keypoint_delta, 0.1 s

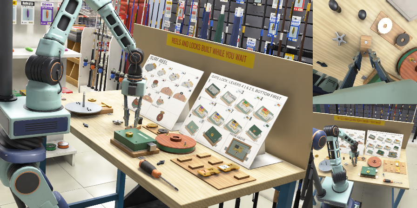R -53 575 1760, 1 100 0, 99 -1 -11, 26. Base. Camera 1480, 3 27 96, 100 -9 0

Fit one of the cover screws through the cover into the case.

R500504500500501501500501500 B500500500
